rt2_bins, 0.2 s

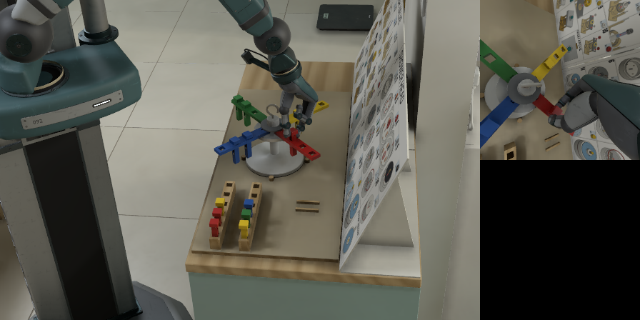R 260 486 128, 19 -34 -92, -6 93 -36, 5, tips 15 32 124, 16 59 126, 6 45 62. Base. Camera 1473 -173 1061, -74 32 -59, 44 90 -6

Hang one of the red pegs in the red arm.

0 128 128 128 128 128 128 255 128 126 129 128 130 129 128 128 128 128 128 128
